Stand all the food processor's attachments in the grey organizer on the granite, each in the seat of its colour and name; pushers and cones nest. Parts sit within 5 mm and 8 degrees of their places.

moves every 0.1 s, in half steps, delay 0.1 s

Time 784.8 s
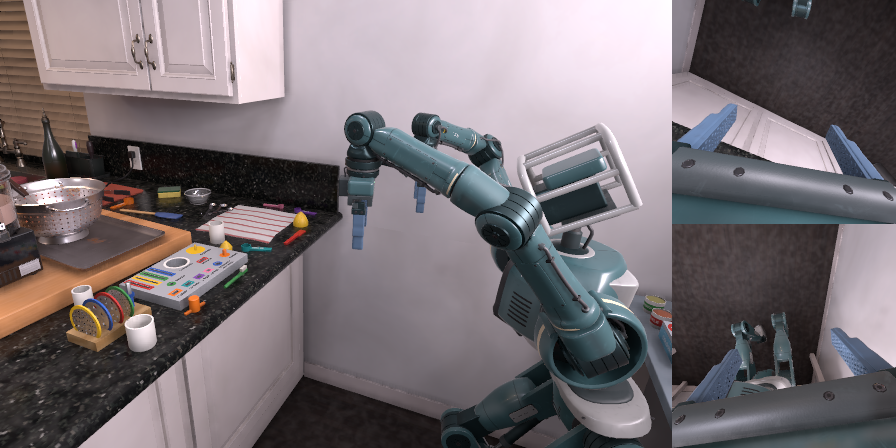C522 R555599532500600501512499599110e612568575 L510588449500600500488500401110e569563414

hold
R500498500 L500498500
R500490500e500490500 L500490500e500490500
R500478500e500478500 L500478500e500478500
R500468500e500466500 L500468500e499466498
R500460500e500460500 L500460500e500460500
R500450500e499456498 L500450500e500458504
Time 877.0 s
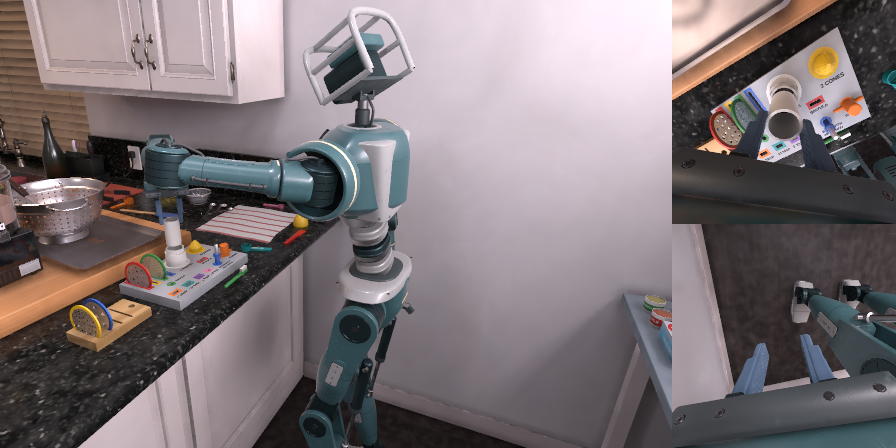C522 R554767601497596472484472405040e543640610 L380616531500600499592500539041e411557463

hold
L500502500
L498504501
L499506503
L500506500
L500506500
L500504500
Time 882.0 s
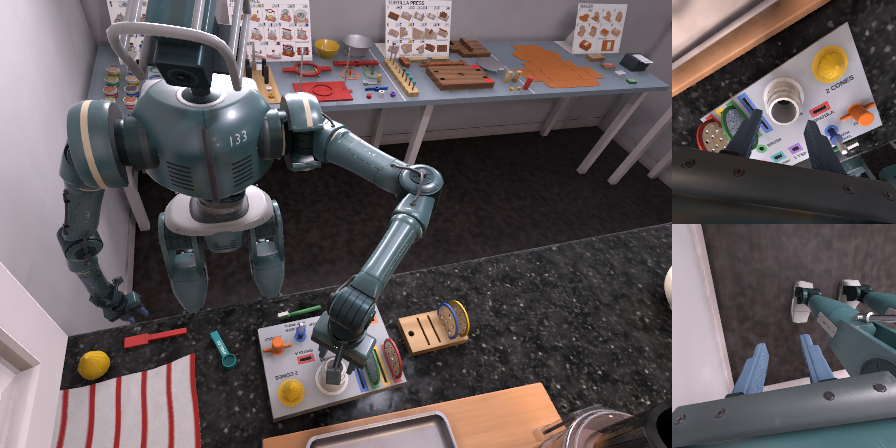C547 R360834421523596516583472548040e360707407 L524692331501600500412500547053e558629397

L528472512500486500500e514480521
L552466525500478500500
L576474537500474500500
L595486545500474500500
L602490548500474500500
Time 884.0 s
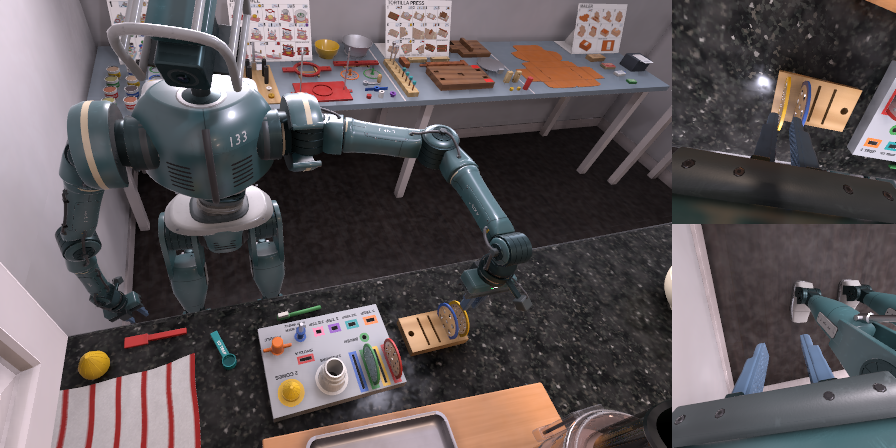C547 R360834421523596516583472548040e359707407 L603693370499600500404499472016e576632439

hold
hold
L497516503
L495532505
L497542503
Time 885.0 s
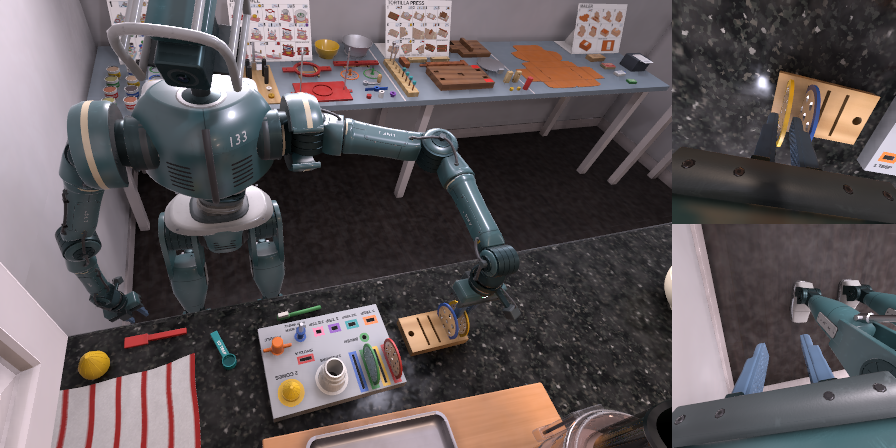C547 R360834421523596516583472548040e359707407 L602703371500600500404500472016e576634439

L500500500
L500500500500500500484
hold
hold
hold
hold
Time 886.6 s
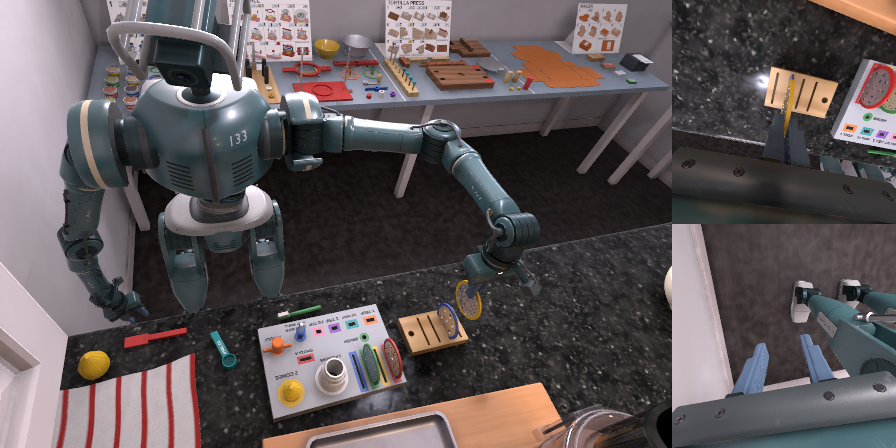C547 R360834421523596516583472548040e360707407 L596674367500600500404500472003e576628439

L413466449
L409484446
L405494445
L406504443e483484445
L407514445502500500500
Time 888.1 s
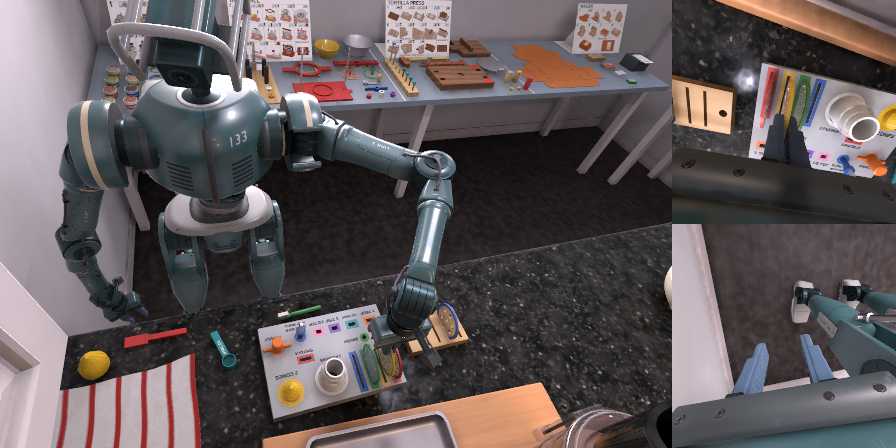C547 R360834421523596516583472548040e359707407 L552695340500600501404501472003e568630411

hold
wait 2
L502500500500498500500
L503504503
L502506502
L500506502
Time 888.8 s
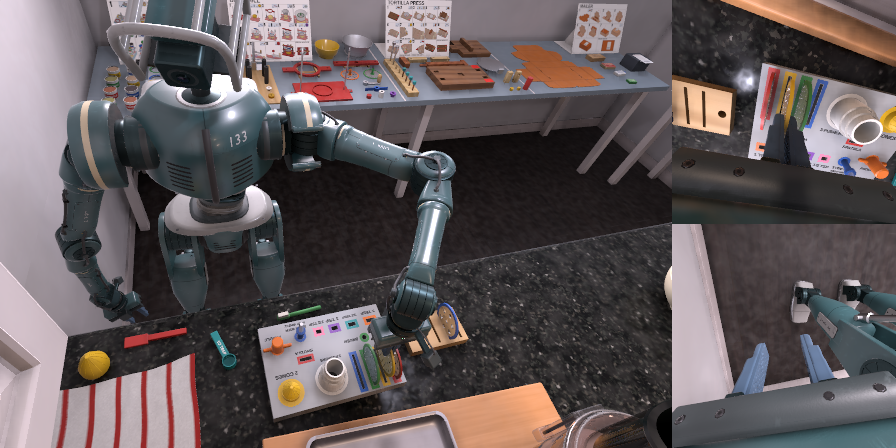C547 R360834421523596516583472548040e359707407 L552695340500600501404501471003e568631412

L500504500
L500504500
hold
L500502500
Le498492498
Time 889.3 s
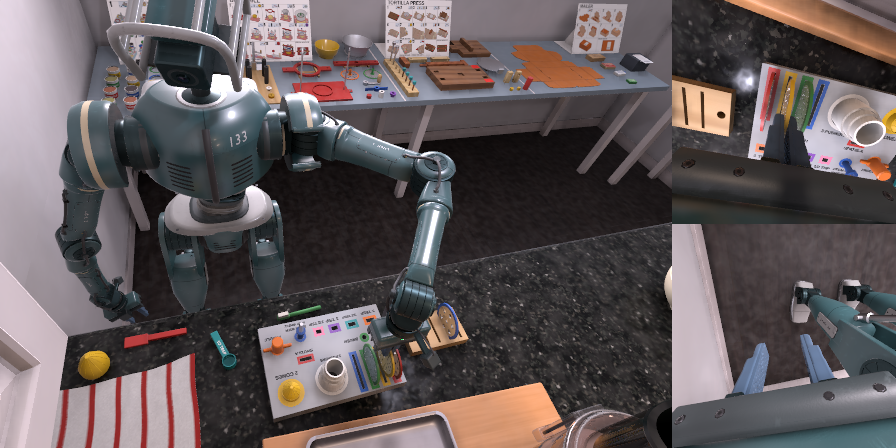C547 R360834421523596516583472548040e359707407 L552696340500600501404501471003e568631412

hold
hold
L500500500
L500504500
hold
L500504500
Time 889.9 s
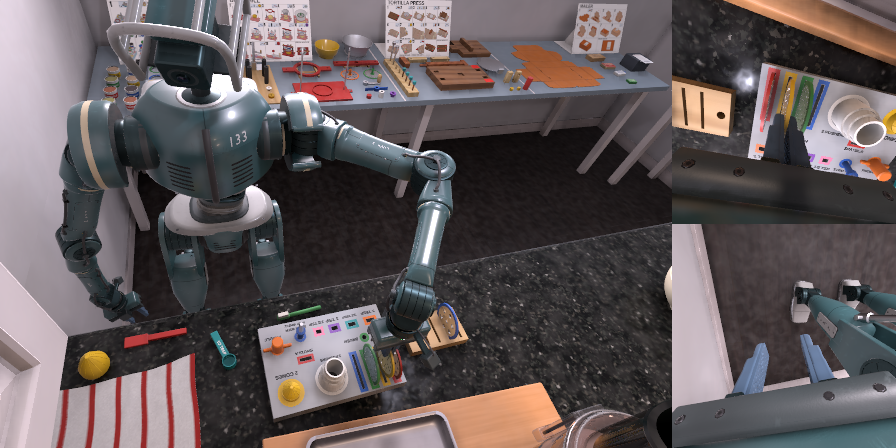C547 R360834421523596516583472548040e359707407 L552697340500600501404501471003e568630412

L500504500
L500508500
L500508500
L500508500
hold
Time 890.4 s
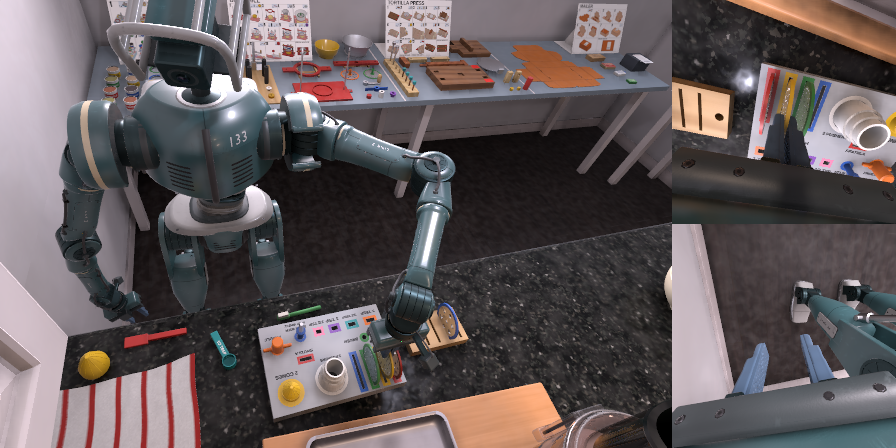C547 R360834421523596516583472548040e359707407 L552698340500600501404501471003e568631411

hold
hold
L500508500
L500514500
L500518500
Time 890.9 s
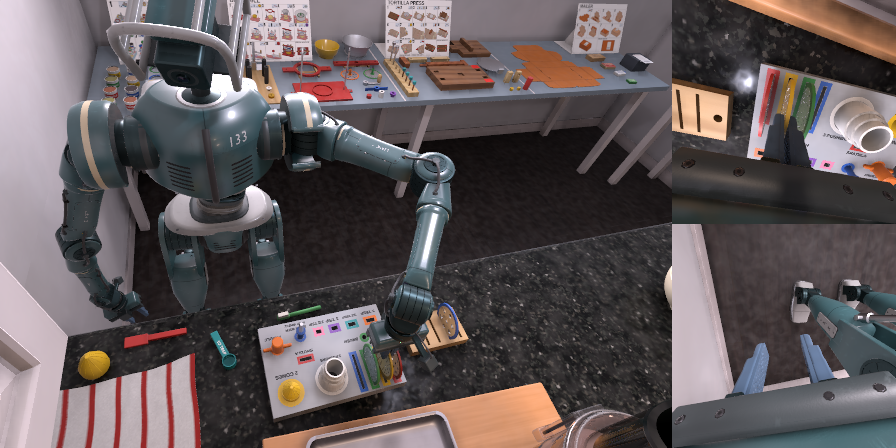C547 R360834421523596516583472548040e359707407 L552700340500600501404501471003e568631411

L500516500
L500512500
L500508500
hold
hold
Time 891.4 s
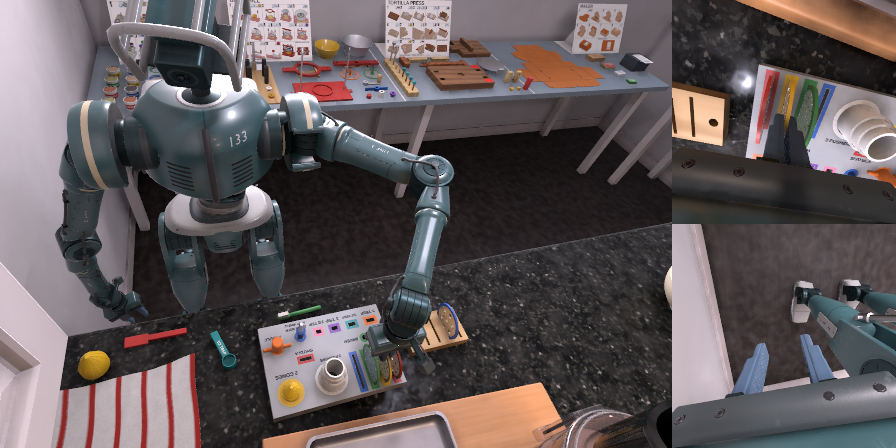C547 R360834421523596516583472548040e359707407 L552703340500600501404501471003e568633411

hold
L500500500500500500510
hold
hold
hold
L500492500
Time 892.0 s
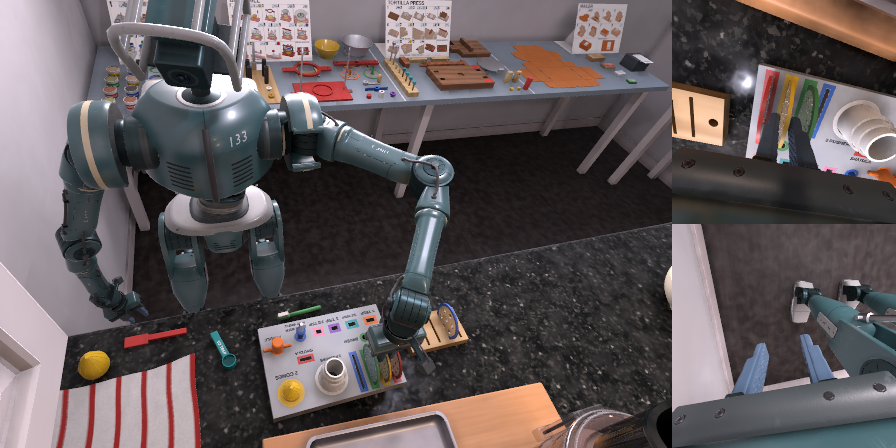C547 R360834421523596516583472548040e359707407 L552703340500600501404501471013e568633411

L500476500
L500458498
L500446498
L498456500
L500478500
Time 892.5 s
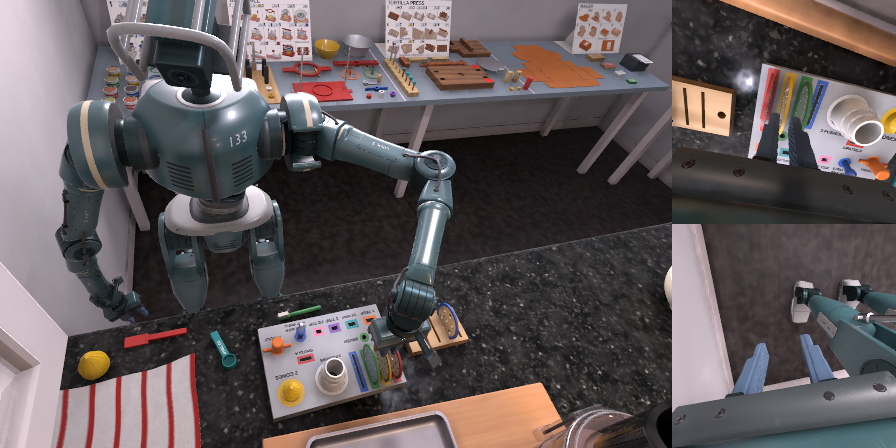C547 R360834421523596516583472548040e359707407 L552694340500600501404501471013e568630412

hold
L500500500
hold
L505490503500500500503
L516472510
L536464522
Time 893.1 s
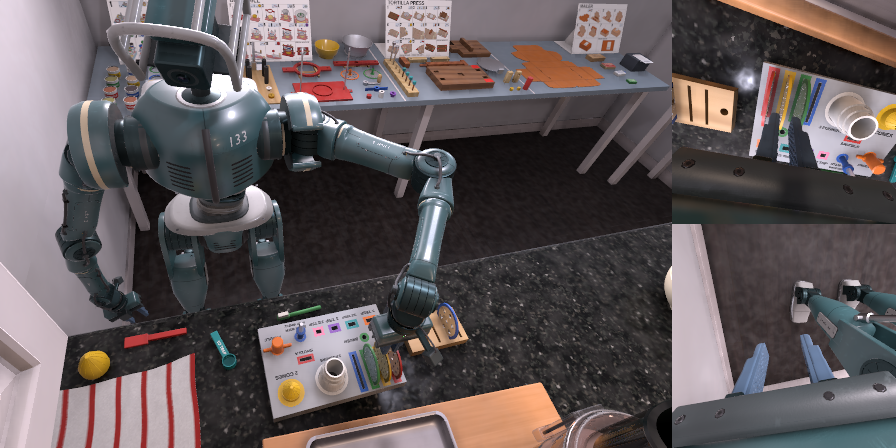C547 R360834421523596516583472548040e359707407 L552692340500600501404501471013e568629412

L556470536
L572482546
L581490550
L585496553498502500500
L585500553
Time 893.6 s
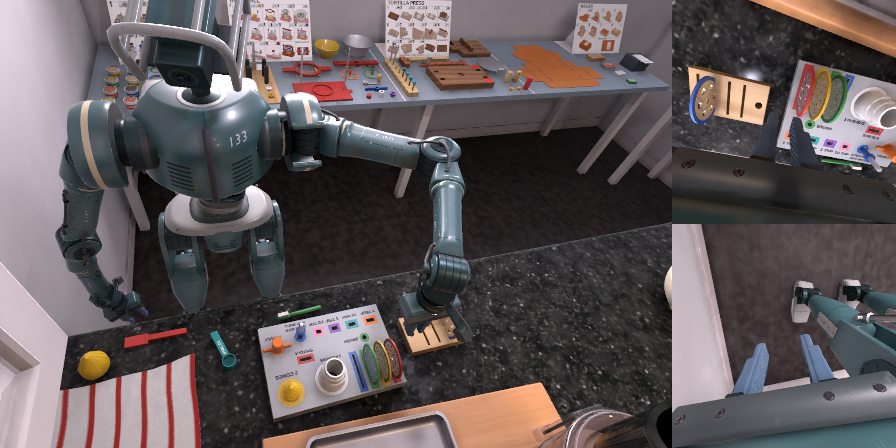C547 R360834421523596516583472548040e359707407 L567686350500600501404500471016e572628424

L583502552500500500500e511504553
L579506550e507502542
L572510546500500500500e506504538
L563516540
L547522530
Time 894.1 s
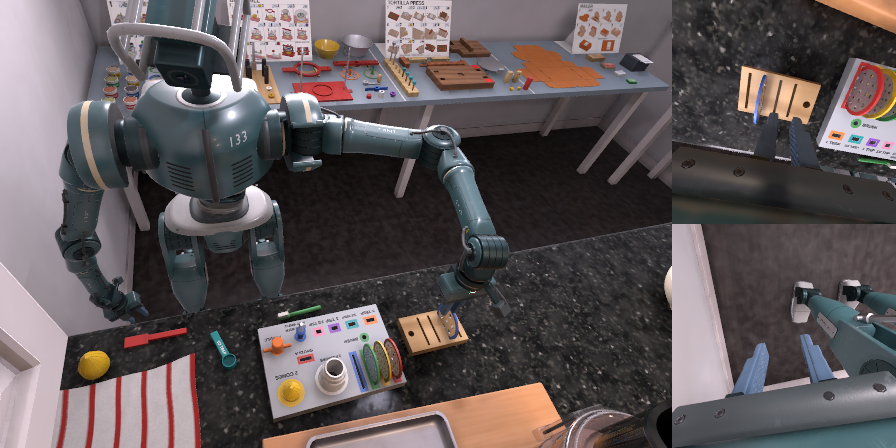C547 R360834421523596516583472548040e359707407 L588687363500600500404500471016e575630437

L529530518
L515528507
hold
hold
hold
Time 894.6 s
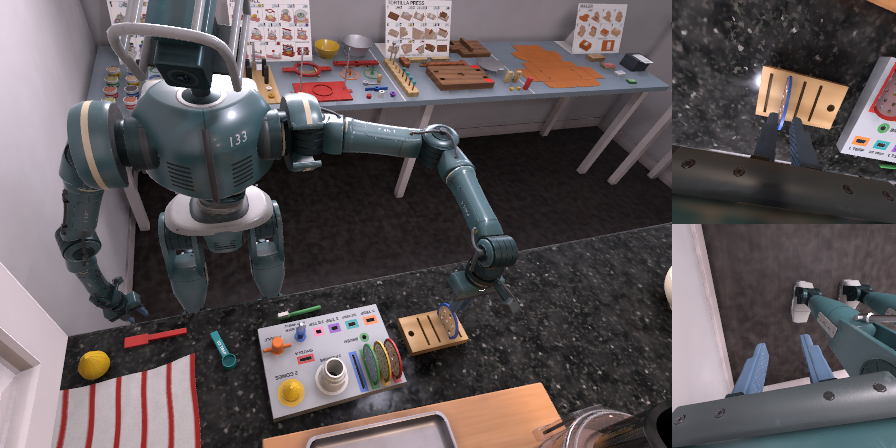C547 R360834421523596516583472548040e359707407 L596693368500600500404500471016e576632440

L500500500
hold
L500510500
L500526502
L498538502
L498544502
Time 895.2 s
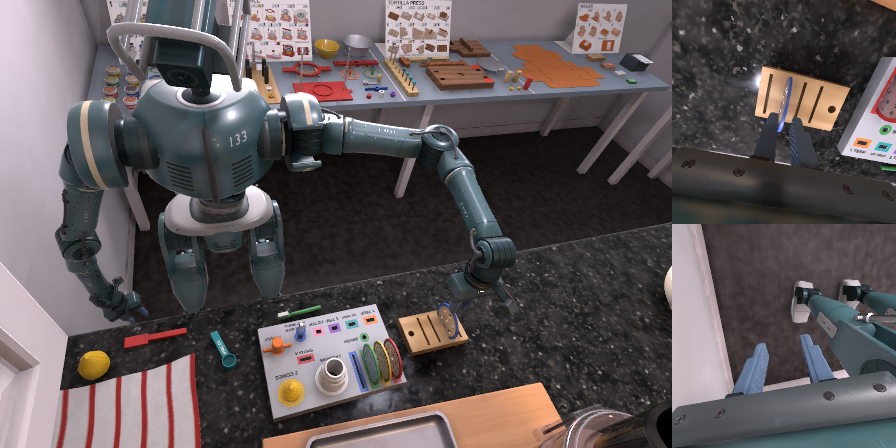C547 R360834421523596516583472548040e359707407 L596696368500600500404500471016e576633440

L500538500
L500530500
L500518500
hold
hold
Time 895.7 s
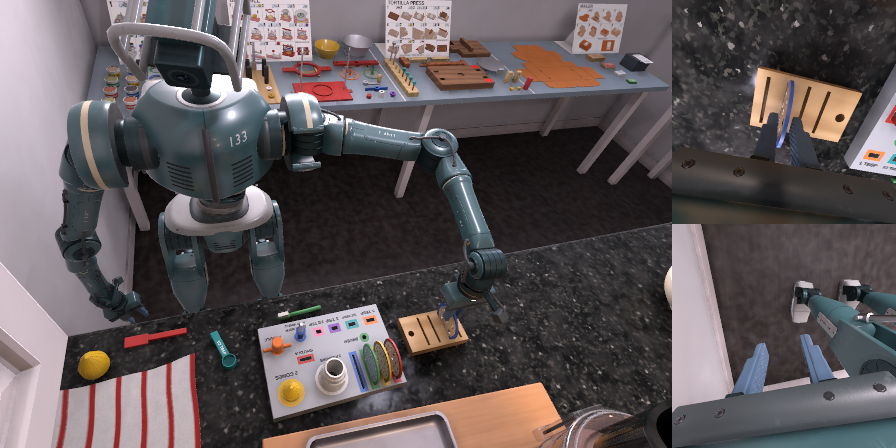C547 R360834421523596516583472548040e359707407 L595704368500600500404500471016e576634439

L500498500498500500484
hold
hold
hold
hold
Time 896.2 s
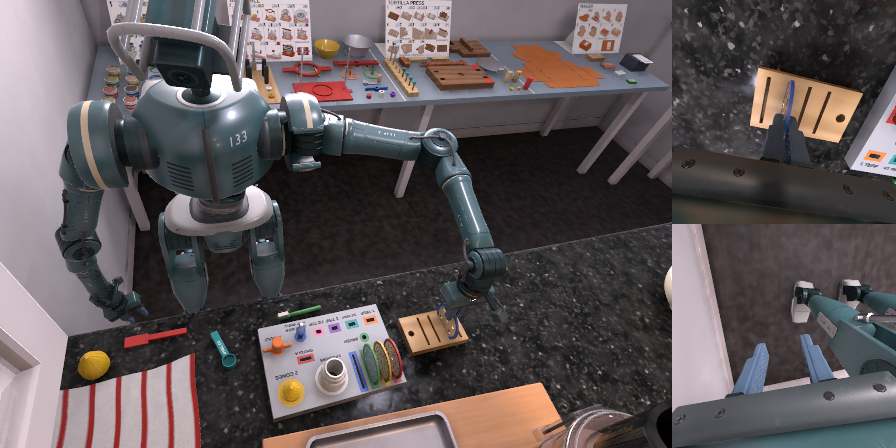C547 R360834421523596516583472548040e359707407 L595704368500600500404500472003e576634439

hold
L500480498
L500456498
L498432500
L496416499
L487402493
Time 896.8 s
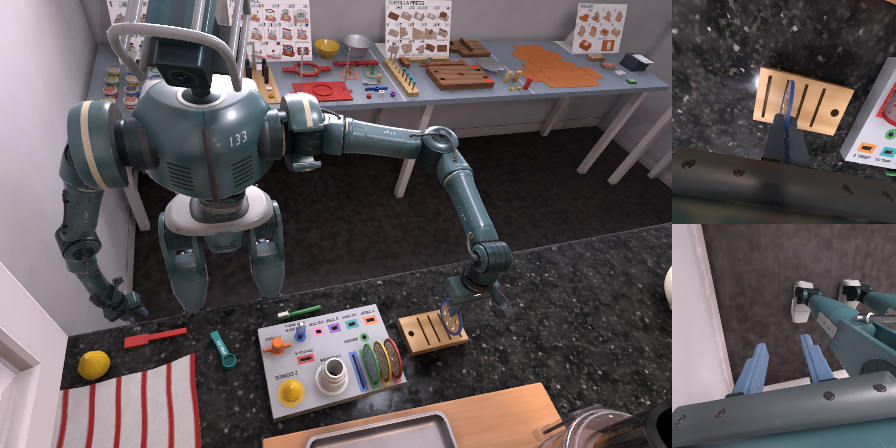C547 R360834421523596516583472548040e359707407 L595696368500600499404500472003e576633440

L475398484502500500500e497470487
L451410471e495470476
L431430461e493472466
L414454451e490478459
L405470447e488478450
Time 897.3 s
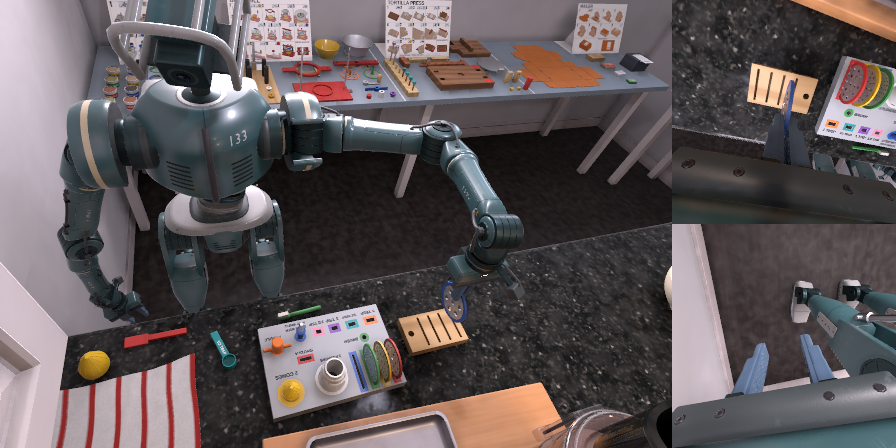C547 R360834421523596516583472548040e360707407 L586672363500600500404500471003e575626436

L403484445
L401494444
L401504444500500500500
L401514444
L405528447
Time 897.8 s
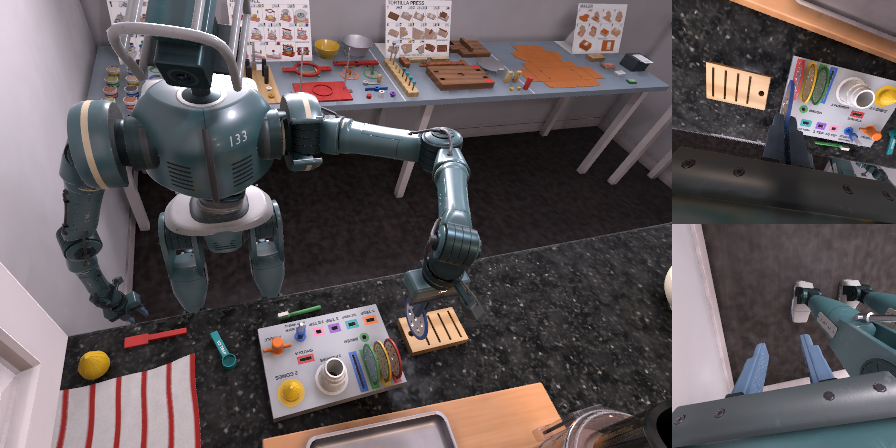C547 R360834421523596516583472548040e359707407 L560668348501600500404501471003e571622421

L412542451
L431564461e476512450
L452580474e483520464
L476580487
L491570496500500500500
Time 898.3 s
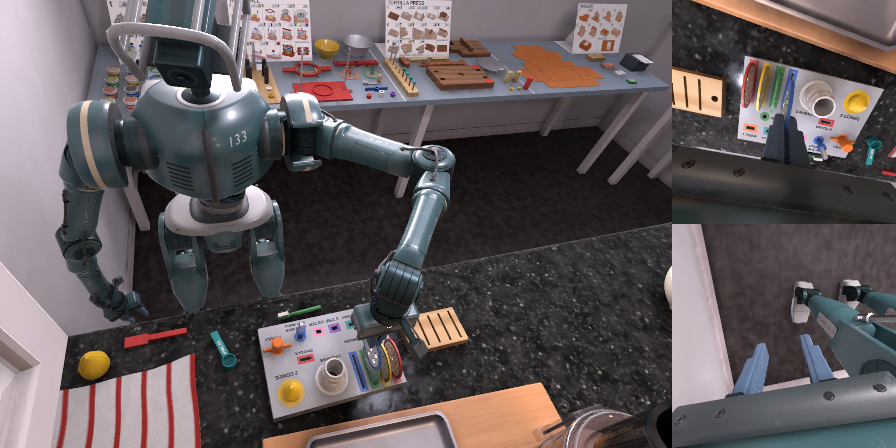C547 R360834421523596516583472548040e359707407 L540681336501600500404501471003e564624407

L498554500
L500540500
L500520500
L500506500
hold
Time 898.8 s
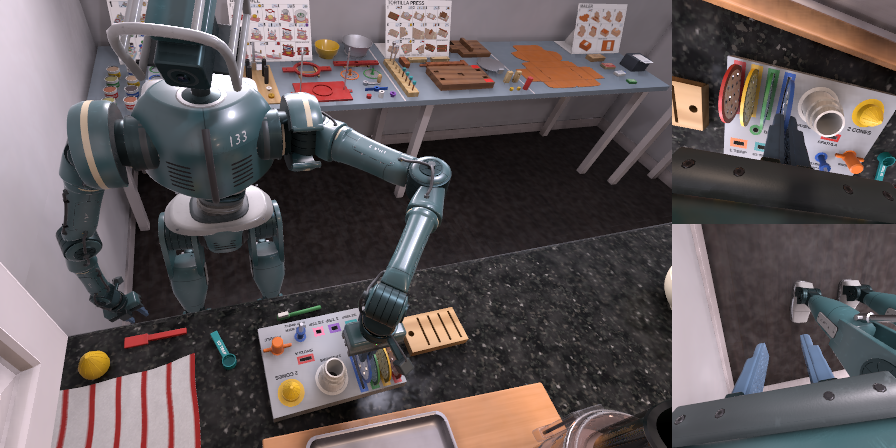C547 R360834421523596516583472548040e359707407 L539695336501600500404501471003e564630405

hold
hold
L500504502
L500510502
L502512502
L502510500
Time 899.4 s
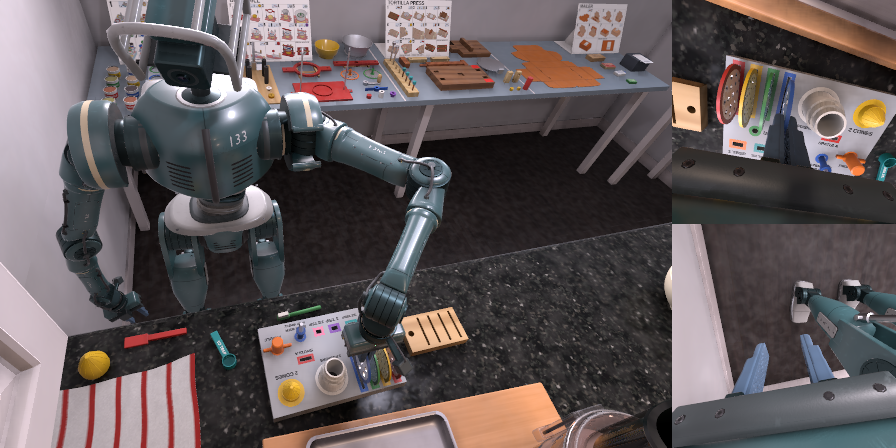C547 R360834421523596516583472548040e359707407 L539696336501600500404501471003e564630405

L500508500
L500506500
L500506500
L500506500
L500508500
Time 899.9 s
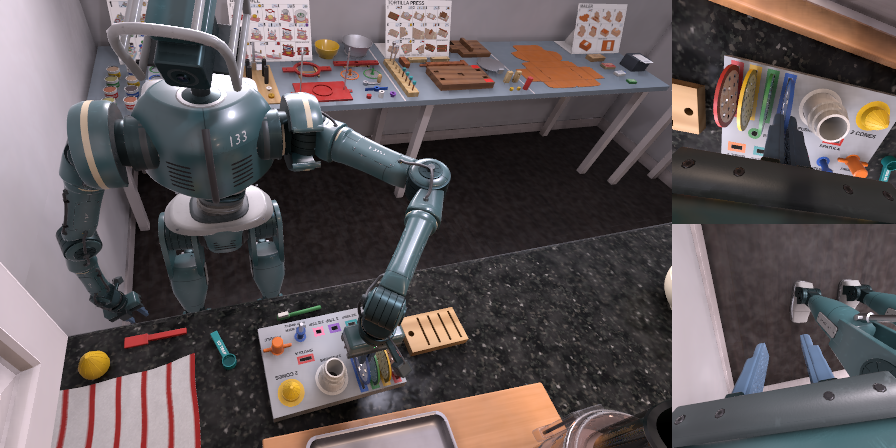C547 R360834421523596516583472548040e359707407 L539698336501600500404501471003e564631405

L500508500
hold
hold
hold
L500506500
L500514500
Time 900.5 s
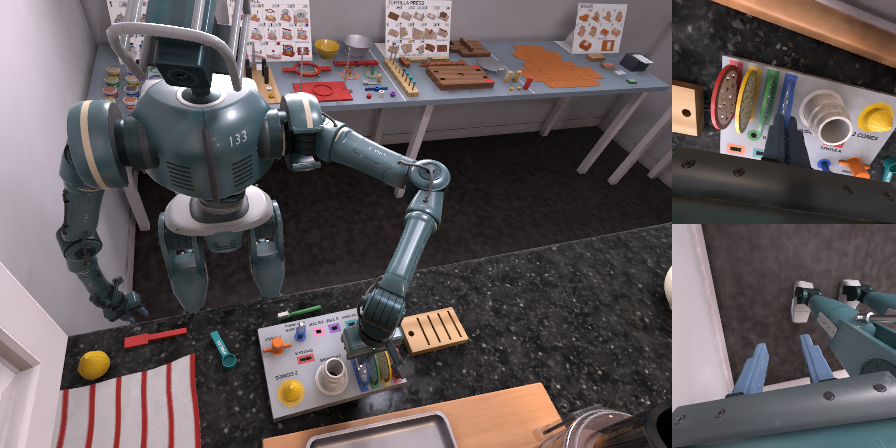C547 R360834421523596516583472548040e359707407 L539699336501600500404501471003e564632405

L500518500
L500516500
L500512502
L500508500
L500504500
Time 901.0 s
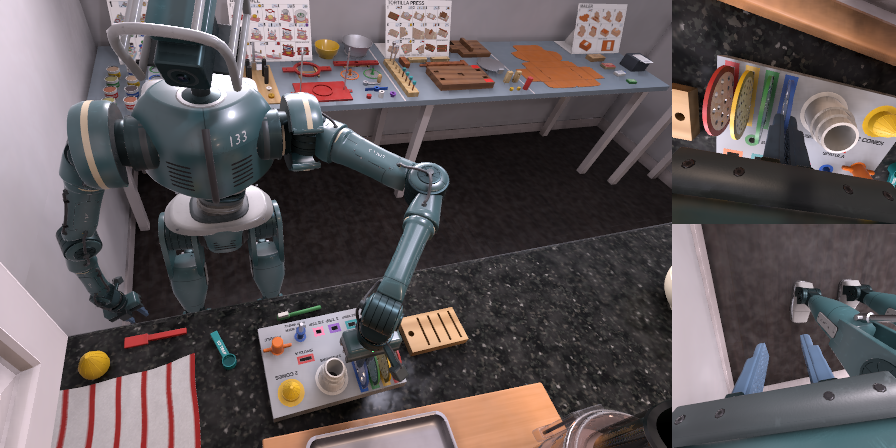C547 R360834421523596516583472548040e359707407 L539703336501600500404501471003e564633405

hold
hold
L500500500500498500510
hold
hold
hold
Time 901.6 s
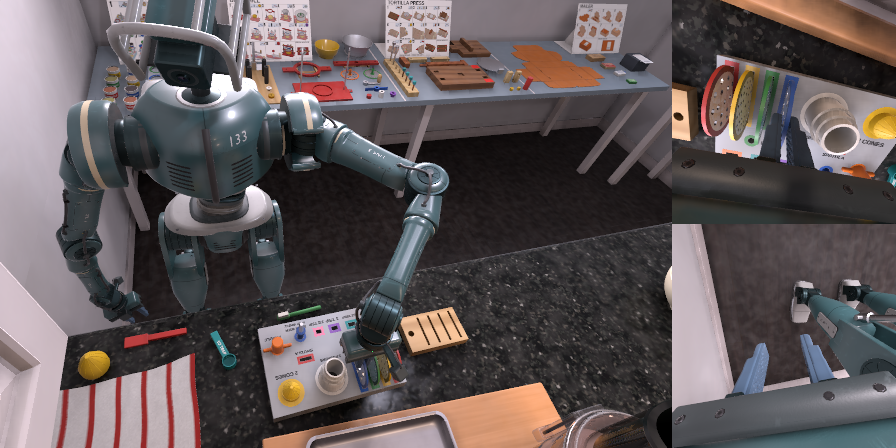C547 R360834421523596516583472548040e359707407 L539703336501600500404501471013e564633404

L500498500
L500484500
L500466500
L500452500
L500448500
